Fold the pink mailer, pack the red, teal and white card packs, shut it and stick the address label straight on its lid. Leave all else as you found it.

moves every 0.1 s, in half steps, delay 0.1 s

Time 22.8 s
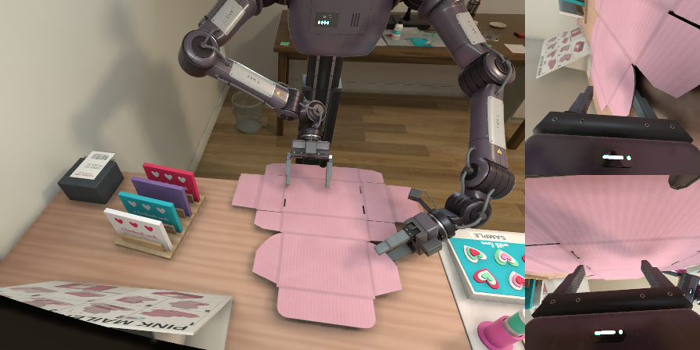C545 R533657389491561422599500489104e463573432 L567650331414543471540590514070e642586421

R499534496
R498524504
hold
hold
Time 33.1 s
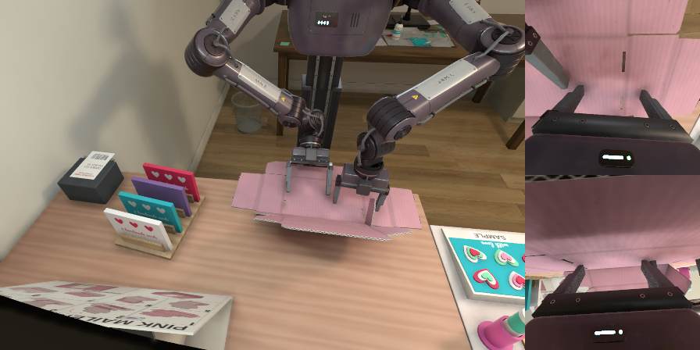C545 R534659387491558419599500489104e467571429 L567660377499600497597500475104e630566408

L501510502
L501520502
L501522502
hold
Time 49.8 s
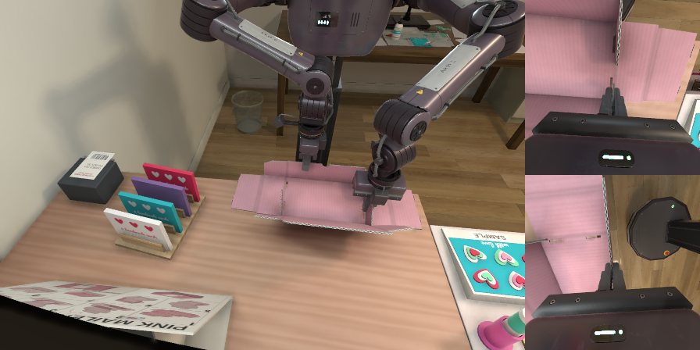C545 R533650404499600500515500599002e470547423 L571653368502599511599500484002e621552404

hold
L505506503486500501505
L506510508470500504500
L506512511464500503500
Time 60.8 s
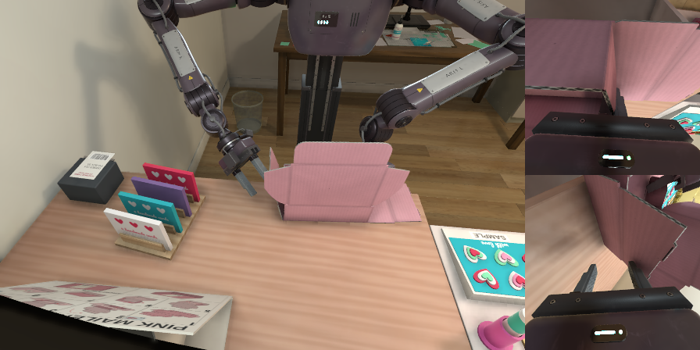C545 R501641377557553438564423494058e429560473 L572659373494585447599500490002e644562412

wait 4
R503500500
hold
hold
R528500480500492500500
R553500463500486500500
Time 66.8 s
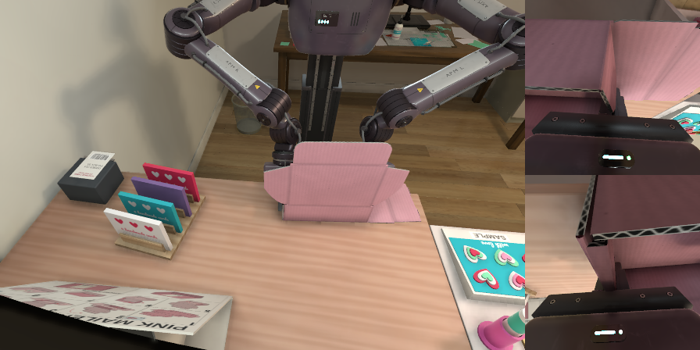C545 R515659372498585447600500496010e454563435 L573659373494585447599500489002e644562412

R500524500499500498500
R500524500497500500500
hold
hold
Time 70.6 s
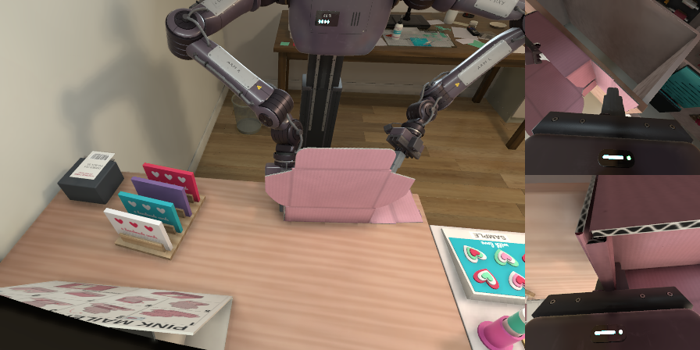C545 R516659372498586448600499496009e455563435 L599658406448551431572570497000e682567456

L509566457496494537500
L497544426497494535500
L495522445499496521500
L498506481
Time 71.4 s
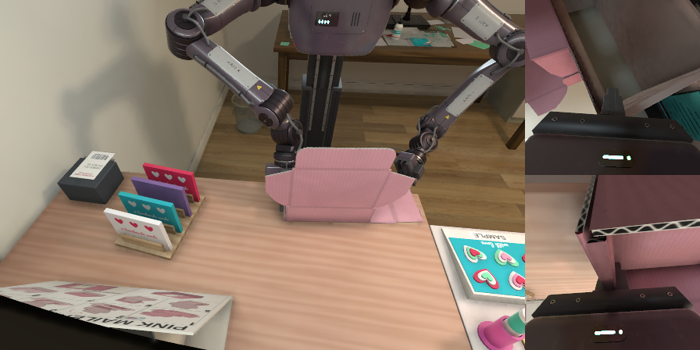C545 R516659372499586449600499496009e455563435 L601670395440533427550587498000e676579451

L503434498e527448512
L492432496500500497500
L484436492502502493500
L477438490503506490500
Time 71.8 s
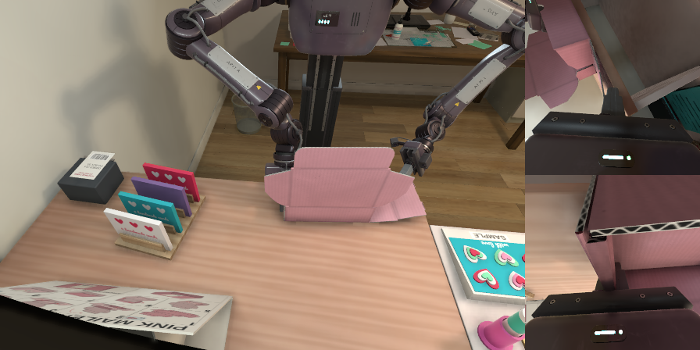C545 R516659372499586449600499496009e454563435 L601655394441535428551586499000e682567455

L470442488504508489500
L462446487504508489500
L453450489506510488500
L447454491507512487500
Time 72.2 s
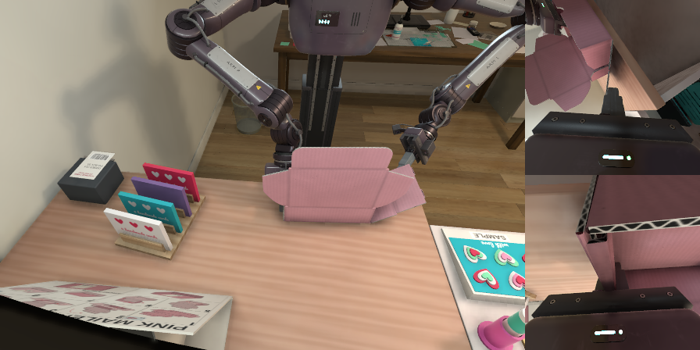C545 R516659372498586448600498494009e454564435 L595643392440542432559581498000e685559459

L441460493507510489500
L435468495506510495500
L431476496506508498500
L433482497504504502500
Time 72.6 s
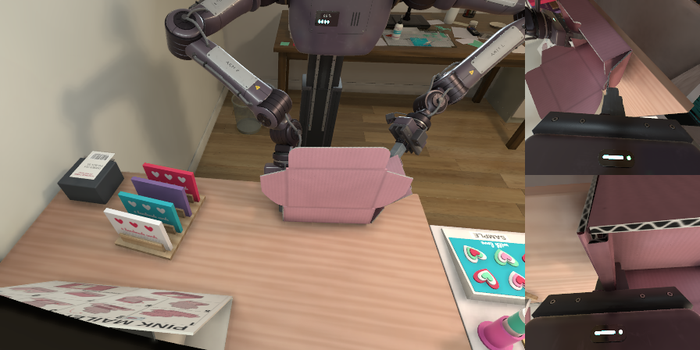C545 R516659371499586448600496492009e454564436 L583636392440550438565576498000e684559456

L455488498
L473494496502506506540
L503506475505506506540
L531520450505506506540e501486494
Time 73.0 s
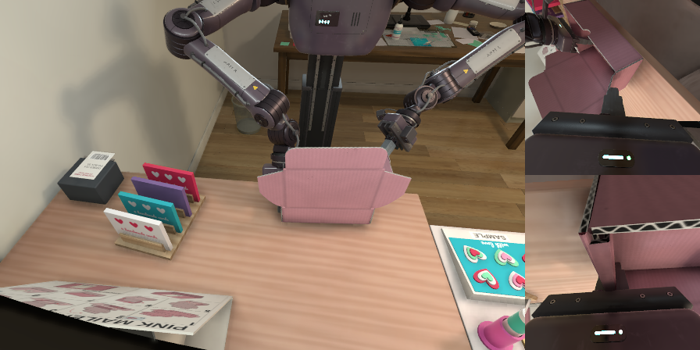C545 R515659371499585448600496492009e454564435 L579634391440551439566575498000e683560454

L547526434504506505540
L550524427502504503540
L529520418504502502540
L506518421506504501500
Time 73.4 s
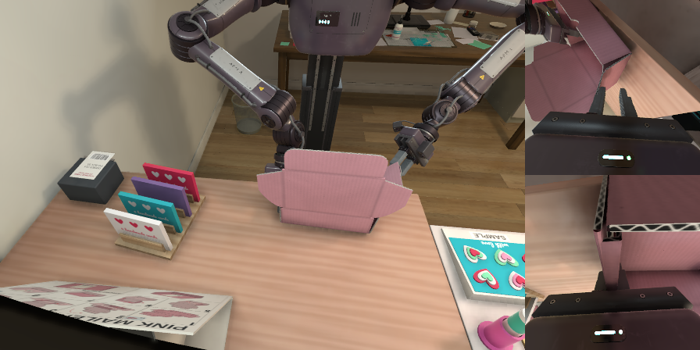C545 R516659371497586449600499492009e455564434 L589640378437551442564576498039e682559451

L499508450
L499502486
hold
hold
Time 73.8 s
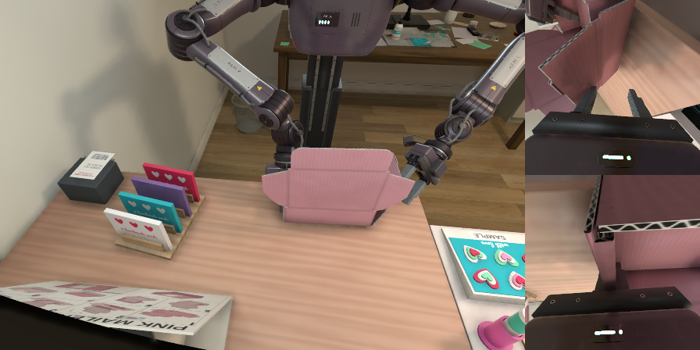C545 R516659371498586449600498493009e455563435 L589641369436552444564577498058e680560448

hold
hold
L467498488500506500500
L437496479500512500500
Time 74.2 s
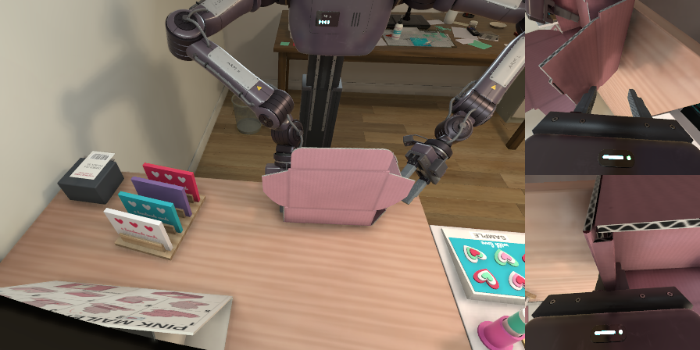C545 R516659371498586449600498494009e455563435 L587641368435552445564577497058e679561446

L434496484500510500500
L448498495
L460500504
L463500504500500497490e484504477
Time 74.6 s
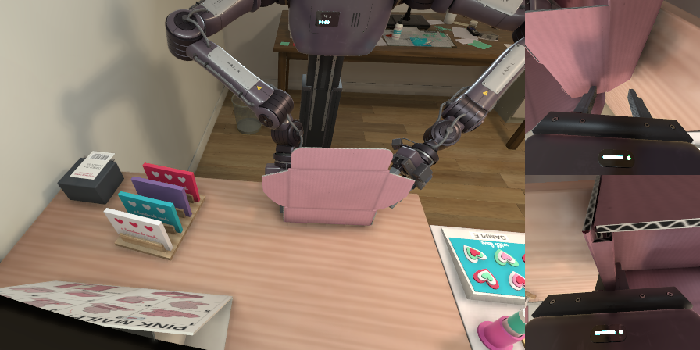C545 R516659371499586449600497494009e454563435 L576641366432552448564577494058e675564439

L465502505499500493500e483500475
L470504504498500484500
L477508506499500473500
L484508505498500466500
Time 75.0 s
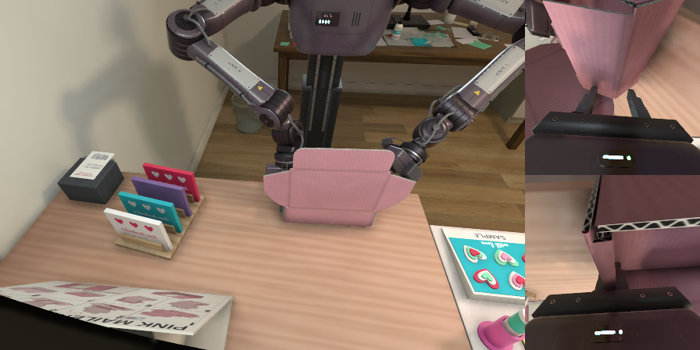C545 R516659371497586449600499494009e455563434 L571642367439559447572569493048e671563434

L488510504497502461500
L490510503496502460500
L491512502498500458500
L491512502499498460500e450492450
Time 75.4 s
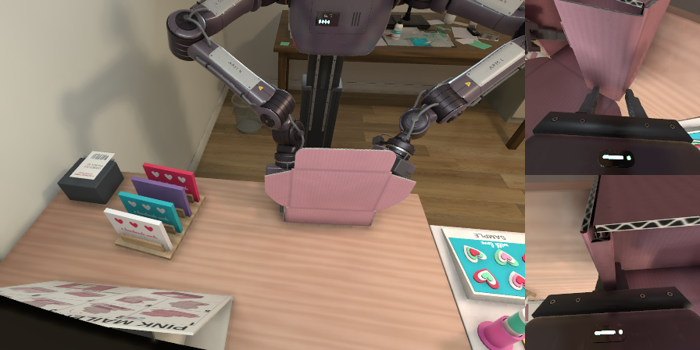C545 R516659371497586449600500494009e455563434 L569643367458573446589545492048e665562427

L491514502497500461500e445492449
L491516502497500461500
L494520502497500461500
L494524502497500464500
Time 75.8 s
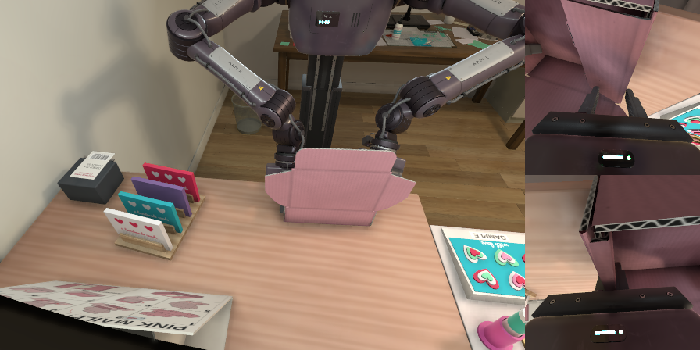C545 R516659371497586449600500494009e455564434 L568646367481580444598518491048e653561416

L496530501496500470500
L501534502500502477500
L511540507509502485500e477510490
L522540511515500493500e494506499
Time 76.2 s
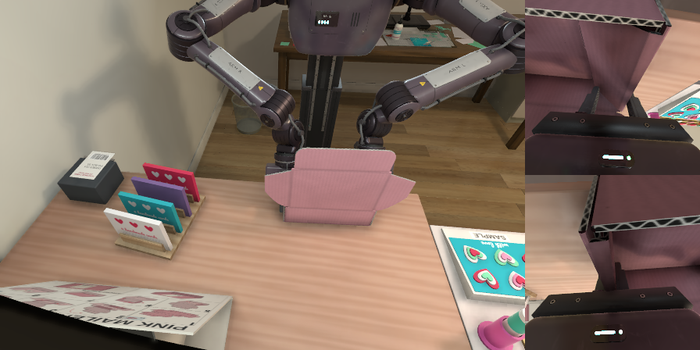C545 R516659371497586449600500494009e455563434 L568653367494583444600500491048e643565412

L523532507519500498500e500502503
L518526504519500498500
L510514500513500497500
hold
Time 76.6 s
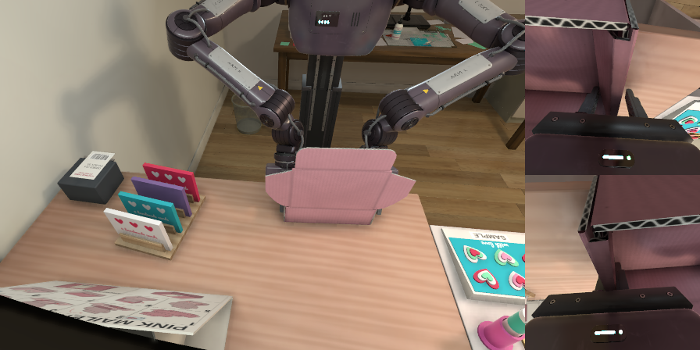C545 R516659371498586449600500495009e455563434 L572658368495589455600500491048e643565412

hold
L503502500499498498460
L503502500499498498460
L502502499499500498460
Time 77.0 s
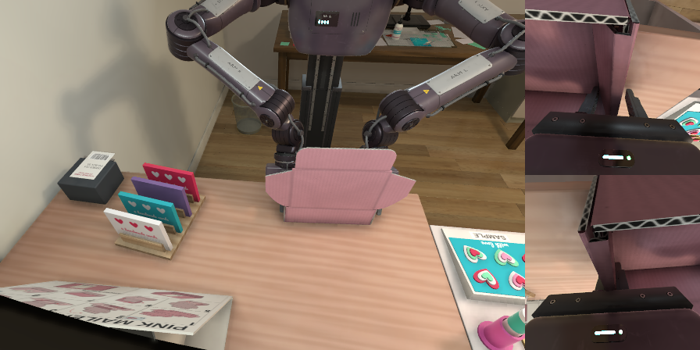C545 R516659371498586449600500495009e455563434 L572658368496589455600501491048e643565412

hold
L509502498500500497465
hold
hold
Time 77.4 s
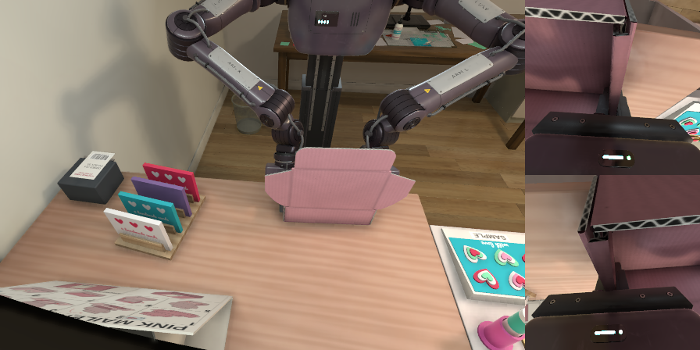C545 R516659371497586449600500495009e455563434 L572657368497589455600500492009e643565412

hold
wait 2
L500510500494504502509
L500516500488504502500
L500520497484504502500
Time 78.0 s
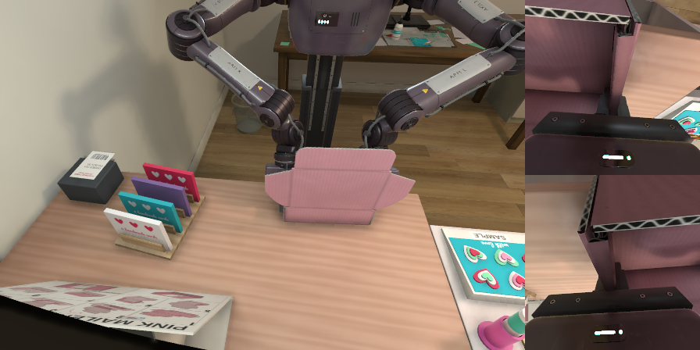C545 R516659371497586449600500495009e455563434 L572657368497589455600500493008e643565412

L500526497478506502500
L502530496476506501500
L503530500481504502509
L504528505490504500500
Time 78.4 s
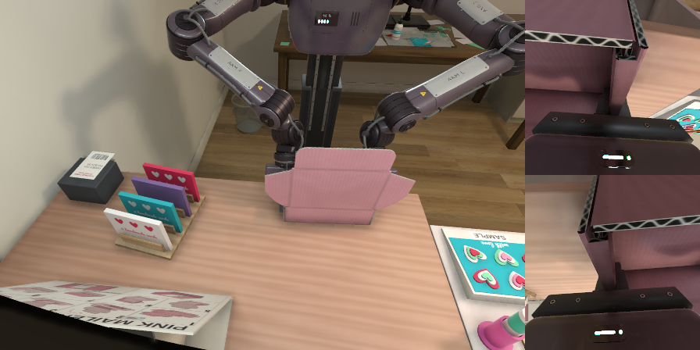C545 R516659371497586449600500494009e455563434 L572658367496584446600500493010e644567413

L504528505
hold
hold
R500512503497498500500 L501514502496502501500
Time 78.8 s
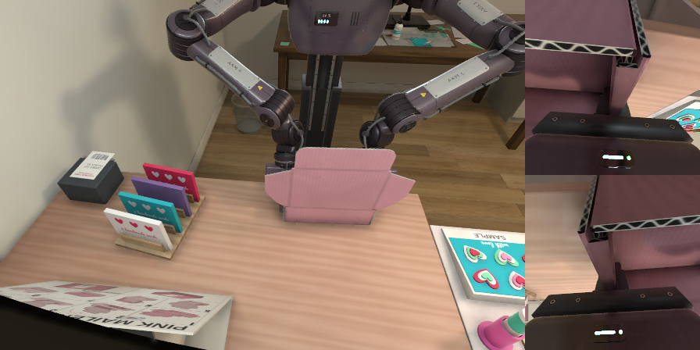C545 R516659371497586449600500494009e456563434 L572658367496584445600500493010e645567413

R501504502500500500500 L499502498497502500500
R503502500502500499500 L499498498497502500500
hold
hold
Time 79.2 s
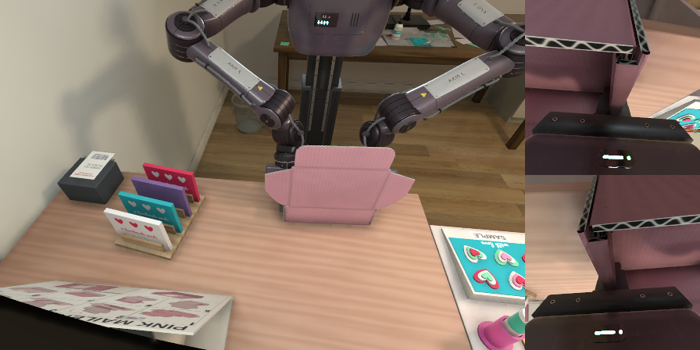C545 R516659371497586449600500494009e455564434 L572658366496584446600500493010e645567413

hold
L498500501 B501500500
B507498500
B517494500
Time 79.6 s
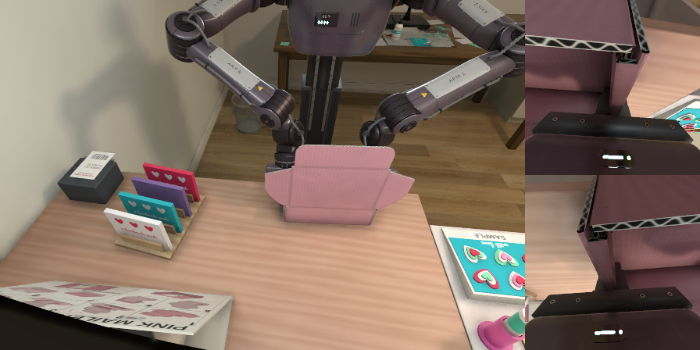C545 R516659371497586449600500494009e455564433 L572658366496584446600500493010e645567412

B527490500
B532488500
B530488500
B522491500
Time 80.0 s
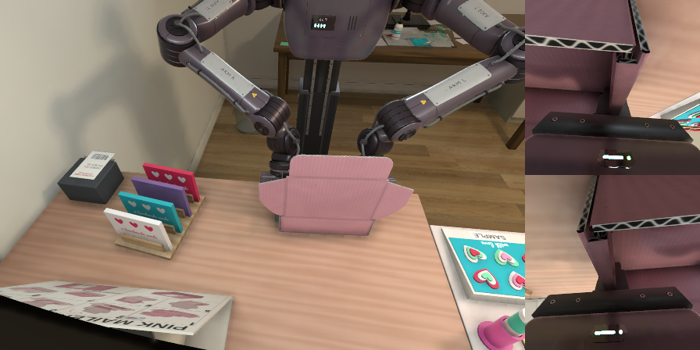C545 R511659359497586449600500494009e449563421 L567658354497584446600499493010e638566400

B511496500
L502500509
R506502508500498500500
R505502506
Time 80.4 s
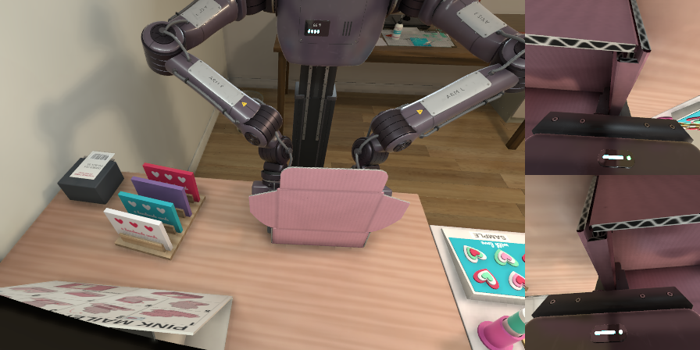C545 R508659355497586449600500494009e447564418 L564658350496584446600500493010e637567398

hold
hold
hold
hold
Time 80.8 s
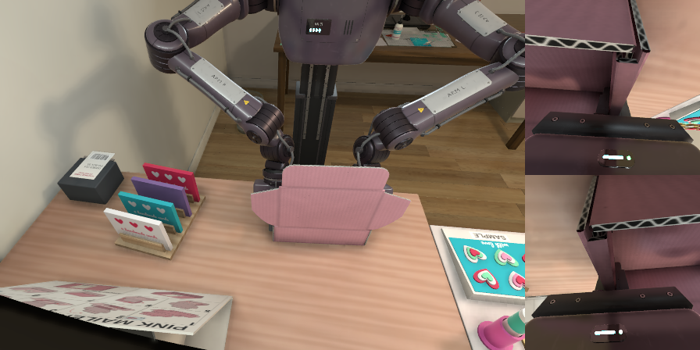C545 R509659356497586450600500494009e448564418 L565658351497584446600499493010e637567398

L498500501498500501500
hold
R501502502500498500523 L498502501498500501522
hold
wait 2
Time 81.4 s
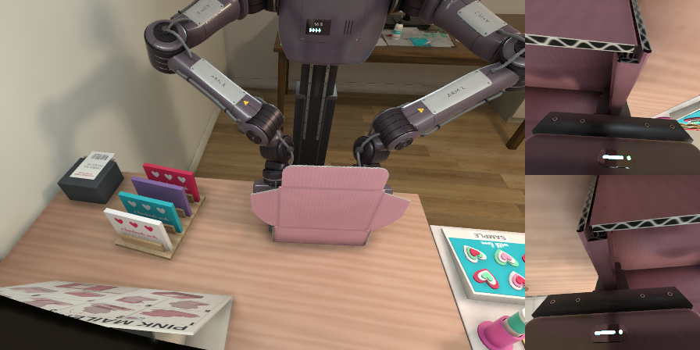C545 R508659356497586449600500494009e448564418 L565658351496584445600500493010e637567398

hold
hold
R500500503500500500500 L500498503
R501470517507500499500 L501472520512500498500
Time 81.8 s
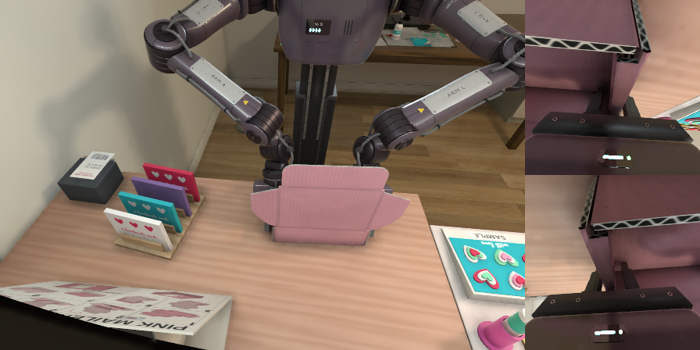C545 R509659356498587450600500495032e447563418 L564658351496584445600500493032e637567398

R501430537518500501500 L502436544524500499500e501474494
R501406550526500500500 L504412556529498498500
R501404553526498500500e498452494 L506410559530500496538e496452488
R500436536518466514500e502458493 L507440541520532484500e493456488
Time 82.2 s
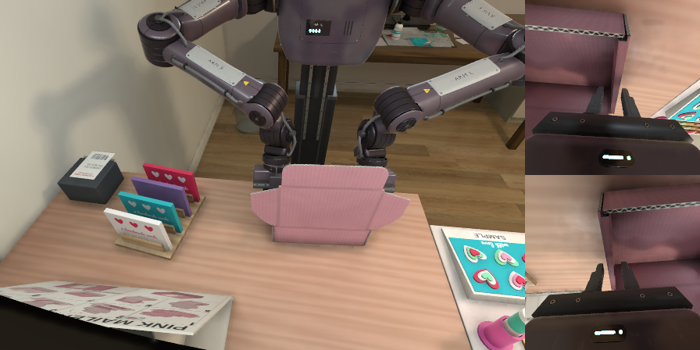C545 R509644364499593463600499495032e445555418 L564644360497592461600501493032e638559396

R500476513508426527500e508470491 L504476515508574471500e491468492
R498496501503404533500e508478491 L502496503501596466500e492478496
R497498500502400534500 L503498500498598466500
R481490505506422523500 L511486504498578481500
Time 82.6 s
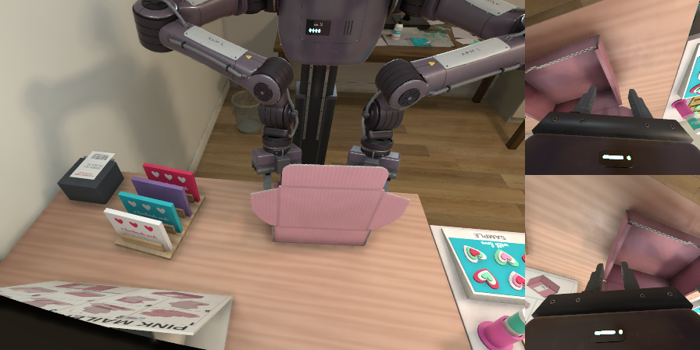C545 R509639366499595469585518550032e446549417 L565639363497595468579482441070e637553395

R457480511513452510500 L522472508500554500500
R443474512517468505500e471474525 L530466509502540512500
R442472510518470504500 L530466509504534515500
R441474509518470504500 L529466508504534515500
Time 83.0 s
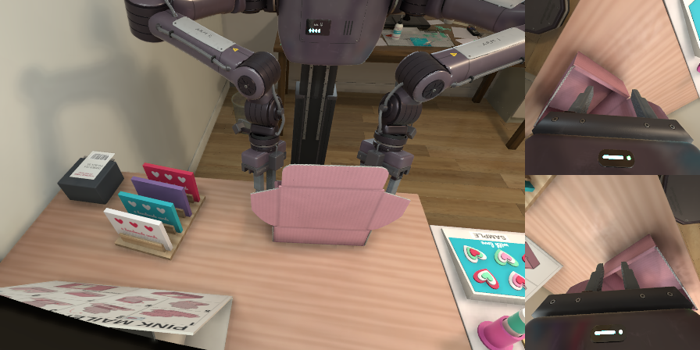C545 R499635368501598478559517579032e440544423 L570633364485595471549482415070e652550404

R436476510518470504500 L528468506503536513500
R429476513517470505500e488476517 L528466506503536513500
R421476517518472506500e491456517 L530466509503534513500
R412476521515476503500e490452523 L532466511503534513500
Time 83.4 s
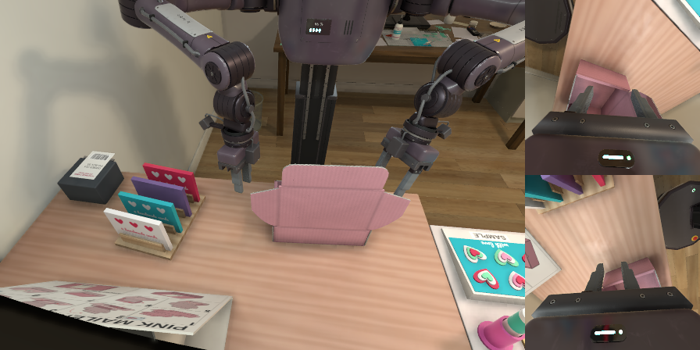C545 R485629370502600492538507592032e436538429 L576626365468593480526488404070e664548416

R409480526512480503500e480470533 L532466511503536513500
R406488529507488502500e472492542 L530464509503536513500
R405494532e469506548 L529466510503534513500
R406496533501498502500e468506553 L519476508502522509500
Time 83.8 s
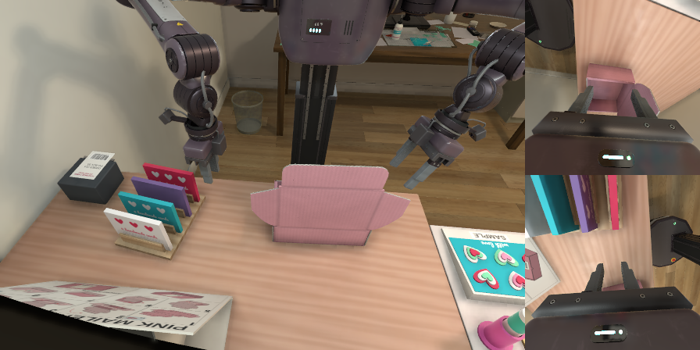C545 R464626375501600500527500596032e429534439 L584618367455589493500492400070e669547424

R406498533e471508554
R408498532e476512550
R411498532e480510546 L498500501500500500500
R441500522
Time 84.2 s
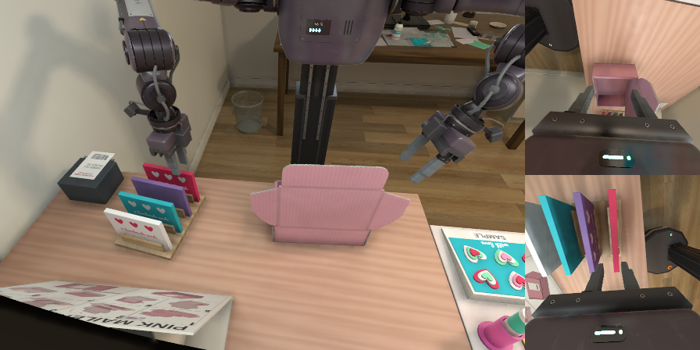C545 R444625382501600500526499597032e423537452 L585616368452588496494492400070e670546424

R479498509 L501500502
R500498503
hold
hold
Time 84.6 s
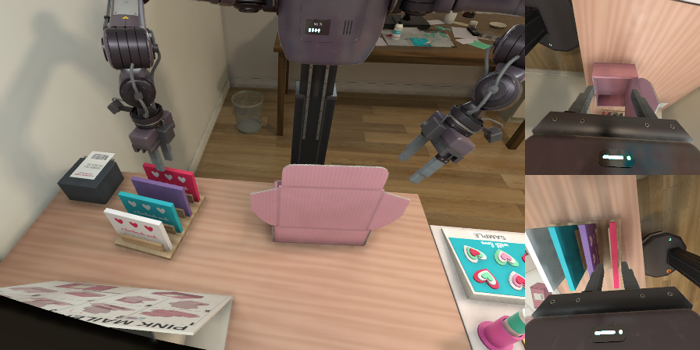C545 R438625384500600500526500597032e422537453 L585617368452588496494492400070e670547424

hold
L501498504
R501496504 L502498506
hold
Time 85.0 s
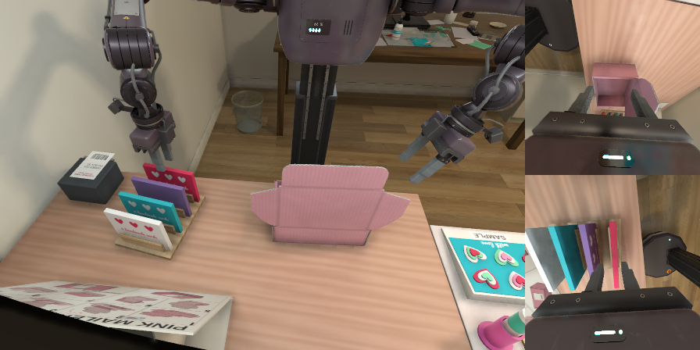C545 R438625384500600500526500597032e422537454 L585617368452588496494493400070e670547425

L502498503
hold
hold
R501518504
R502538506500502500500
